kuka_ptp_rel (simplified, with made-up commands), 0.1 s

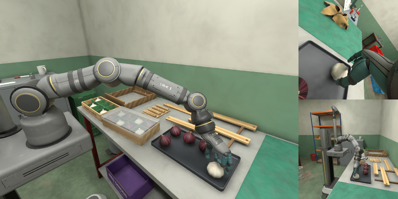R joints 29 70 -33 53 -4 45 69, 440 -481 815, 1 0 -100, -23 -97 0, 40, tips 13 3 104, 13 75 105, 5 37 62. Torso joints 521. Base. Camera 43 -596 1204, 62 69 -38, 73 -68 -4

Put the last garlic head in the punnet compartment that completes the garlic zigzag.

PTP_REL {A1 0.03, A2 0.53, A3 0.00, A4 -0.14, A5 0.03, A6 -0.30, A7 0.25}
GRIP(40.5)
